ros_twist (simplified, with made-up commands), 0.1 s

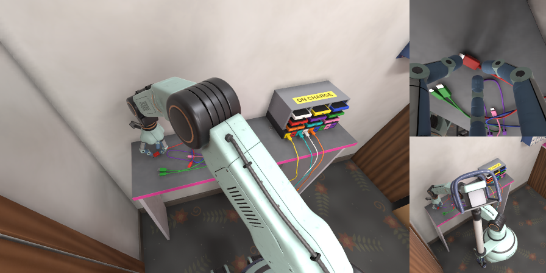R 550 264 880, -1 -1 -100, 35 -94 0, 26, tips 0 -32 147, 13 7 146, -14 8 147. Base. Head -15 50. Camera 47 190 1524, 62 -17 -77, -26 -97 0

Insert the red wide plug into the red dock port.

twist: {linear: {x: -0.001, y: 0.000, z: -0.027}, angular: {x: 0.00, y: 0.00, z: 0.00}}
gripper: {position: 0.026}
thumb: {thumb_x: 0.000, thumb_y: 0.000, thumb_z: 0.000}
index: {index_x: 0.000, index_y: 0.000, index_z: 0.000}
middle: {middle_x: 0.000, middle_y: 0.000, middle_z: 0.000}
cmd_vel: {linear: {x: 0.000, y: 0.000}, angular: {z: 0.00}}
head: {pan: 0.00, tilt: 0.00}
